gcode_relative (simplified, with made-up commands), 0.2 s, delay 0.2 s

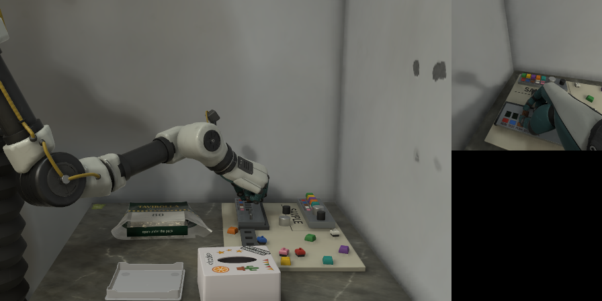R 597 -317 50, 44 39 -81, 66 -75 0, 4, tips 15 34 124, 15 60 125, 7 44 71, -10 41 63, -22 40 57. Camera -384 -1154 411, 72 67 -19, 68 -73 1

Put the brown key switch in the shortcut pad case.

G91 G1 X1.2 Y6.2 Z-1.0 A0.1 B0.1 C-0.9 S0.0
